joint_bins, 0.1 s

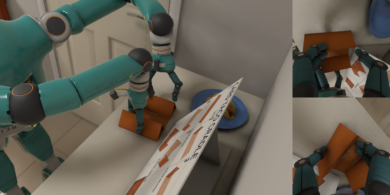R joints 123 -3 -73 48 94 -92 -60, 437 229 22, -1 0 -100, -73 68 0, 71, tips 0 -45 145, 12 44 146, -12 44 146. L joints 66 103 -36 117 -76 73 44, 459 342 68, 24 -17 -96, 97 13 22, 72, tips 0 45 146, 12 -45 147, -12 -44 146. Torso joints 417. Base. Camera 796 -266 686, -41 61 -68, 81 59 5

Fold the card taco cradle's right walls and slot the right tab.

129 128 129 127 128 127 127 136 128 128 128 128 128 128 128 128 128 128 128 128 128 128 128 128 150 128 128 128 128 128 128 128 128 128 128 128 128 128
